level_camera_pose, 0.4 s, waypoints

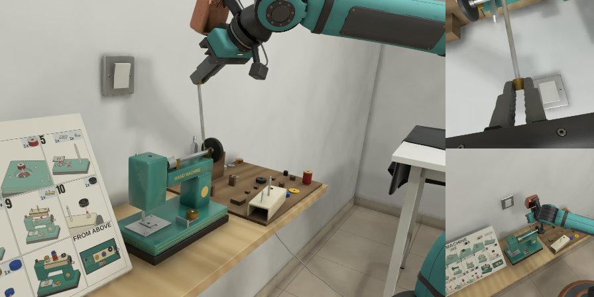R -42 66 780, -59 66 46, -61 1 -79, 13. Base. Camera 405, 2 27 96, 100 -7 0
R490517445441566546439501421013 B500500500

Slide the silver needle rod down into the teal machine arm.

R470513422421550536458500409007
